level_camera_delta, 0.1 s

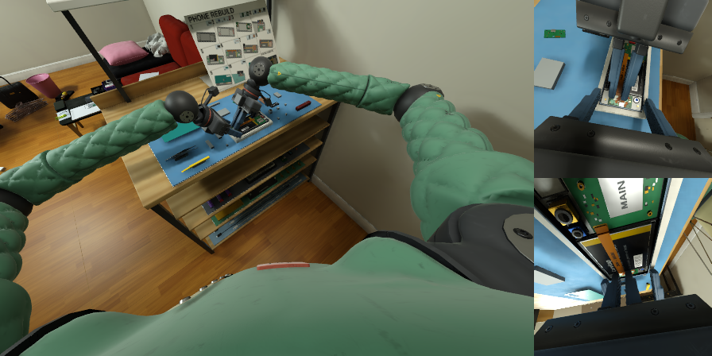R -123 467 557, -50 77 -40, 62 0 -78, 9. L -131 467 539, 54 73 42, 62 0 -79, 75. Base. Camera 506, 0 83 55, 100 0 0

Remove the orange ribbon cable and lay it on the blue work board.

R500499500500500500491 L499507500499500501494 B500500500
